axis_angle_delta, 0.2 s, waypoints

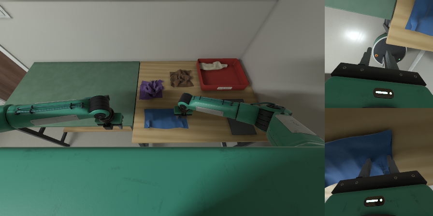R 506 -130 17, 1 -1 -100, 1 -100 1, 44. L 371 244 181, 0 1 -100, 1 -100 -1, 41. Base. Head 0 60. Camera 122 1 815, 50 0 -87, 0 -100 0

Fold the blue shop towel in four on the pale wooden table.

right position: 0.0 -0.1 -0.4
left position: 0.0 0.0 0.0; rotation: 0.85 0.49 -0.19 0.1
base: 0.0 0.0 0.0
head: 0.1 0.0
